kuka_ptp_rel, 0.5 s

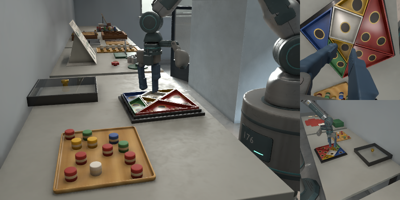R joints 36 26 113 0 43 -73, 420 -283 77, -3 3 -100, -59 80 4, 35. Torso joints 106. Base. Camera 854 653 394, -38 -86 -33, -91 41 0

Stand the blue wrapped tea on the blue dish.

PTP_REL {A1 -14.47, A2 4.12, A3 -7.48, A4 2.02, A5 3.74, A6 13.67}
